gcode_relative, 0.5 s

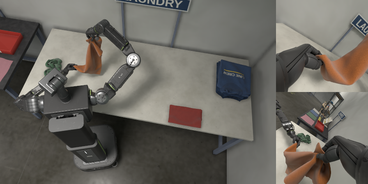R 502 -172 1285, 4 8 -100, 52 85 9, 1, tips 16 34 104, 13 49 106, 3 46 105, -11 41 102, -23 42 92. L 483 -8 990, 4 -96 -27, -100 -5 5, 0, tips 10 -47 98, 18 -46 105, 3 -44 104, -11 -41 102, -24 -42 92. Base. Camera -549 -325 2467, 44 -9 -89, -15 -99 2

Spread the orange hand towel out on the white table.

T1 G91 G1 X-5.3 Y-27.4 Z-69.3 A2.0 B-1.7 C-15.0 S0.0
T2 G91 G1 X8.2 Y21.5 Z69.2 A11.3 B5.5 C11.7 S0.0
